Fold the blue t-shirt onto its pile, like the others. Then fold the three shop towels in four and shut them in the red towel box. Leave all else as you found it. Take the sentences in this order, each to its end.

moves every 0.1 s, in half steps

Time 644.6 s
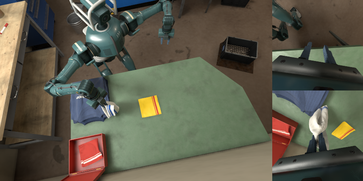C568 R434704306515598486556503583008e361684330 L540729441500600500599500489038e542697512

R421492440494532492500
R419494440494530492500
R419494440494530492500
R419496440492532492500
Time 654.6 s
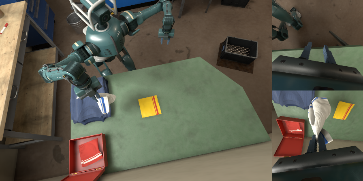C568 R437669306515597479583500556008e371658339 L540729441500600500599500489038e542697512

hold
hold
hold
hold
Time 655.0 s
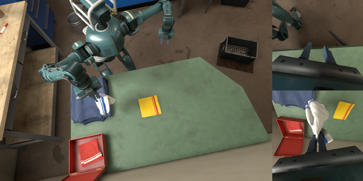C568 R437669306515597479583500556008e371658339 L540729441500600500599500489038e542697512

hold
hold
hold
hold
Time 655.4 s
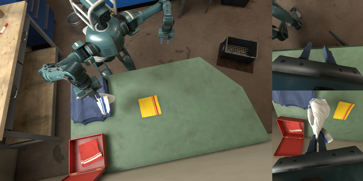C568 R437669306515597479583500556008e371658339 L540729441500600500599500489038e542697512

hold
hold
hold
hold
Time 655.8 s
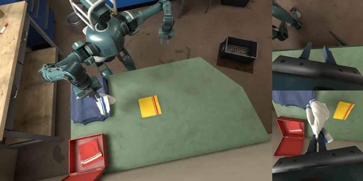C568 R437669306515597479583500556008e371658339 L540729441500600500599500489038e542697512

hold
hold
hold
hold
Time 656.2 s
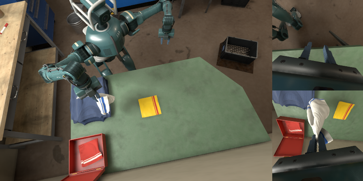C568 R437669306515597479583500556008e371658339 L540729441500600500599500489038e542697512

hold
hold
hold
hold
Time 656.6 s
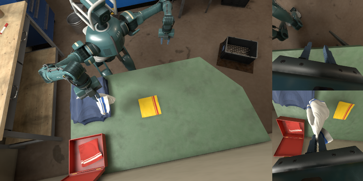C568 R437669306515597479583500556008e371658339 L540729441500600500599500489038e542697512

hold
hold
hold
hold
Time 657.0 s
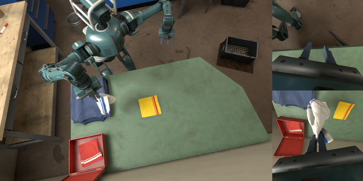C568 R437669306515597479583500556008e371658339 L540729441500600500599500489038e542697512

hold
hold
hold
hold
hold
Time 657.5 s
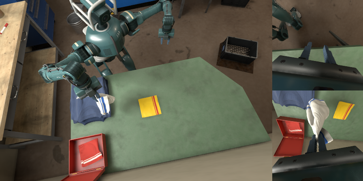C568 R437669306515597479583500556008e371658339 L540729441500600500599500489038e542697512

hold
hold
hold
hold
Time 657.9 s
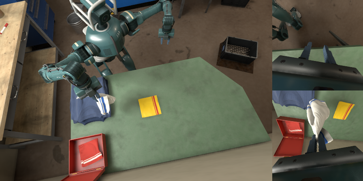C568 R437669306515597479583500556008e371658339 L540729441500600500599500489038e542697512

hold
hold
R500502500 L500498500
Re496496498 L500492500e500492500
Re494492498 L500486500e500486500
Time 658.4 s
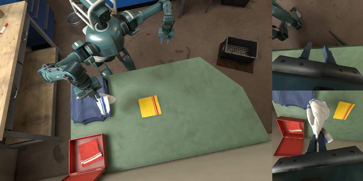C568 R437669306515597479583500556008e370658339 L540728441500600500599500489038e542697512

Re492488496 L500482500e500480500
Re490488494 L500478500e500476500
Re488486492 L500474500e500472500
Re486484492 L500470500e500470500
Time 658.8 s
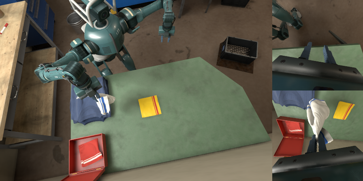C568 R437669306515597479583500556008e368655338 L540723441500600500599500489038e542691512

Re486480494 L500466500e500466500
Re486480494 L500462500e500462500
Re486480494 L500460500e500460500
Re488478494 L500458500e500460500
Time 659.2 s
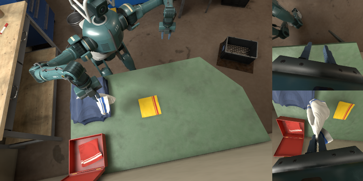C568 R437670306515597479583500556008e365650337 L540714441500600500599500489038e542683512

R500500498e488478494 L500458500e500460500
Re488478494 L500458500e500460500
Re488478494 L500458500e500460498
Re488478494 L500458500e500460500
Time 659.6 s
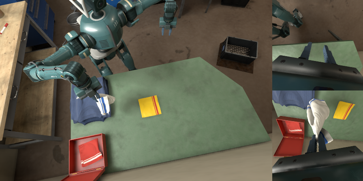C568 R437670305515597479583500556008e363645336 L540704441500600500599500489038e542674512

Re488476496 L500460500e500460500
Re490476496 L500464500e500462500
Re490476496 L500468500e500462502
Re492476496 L500470500e498464502
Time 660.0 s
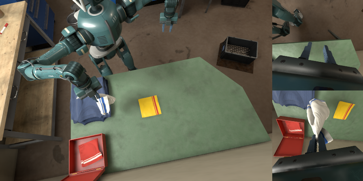C568 R437670305515597479583500556008e360640335 L540697441500600500599500489038e542666512

R500498500e494482498 L500474500e500470502
Re496486498 L500478500e500478500
L500482500e500484500
L500488500e500488500
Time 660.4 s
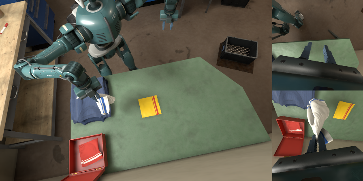C568 R437670305515597479583500556008e359637334 L540692441500600500599500489038e542660512

L500494500
hold
hold
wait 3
B500502499
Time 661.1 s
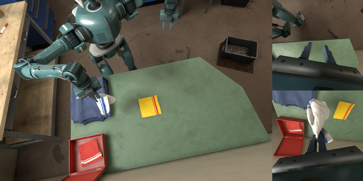C568 R437669305515597479583500556008e359636334 L540692441500600500599500489038e542660512

B501504497
B502507496
B502509495
B502512493
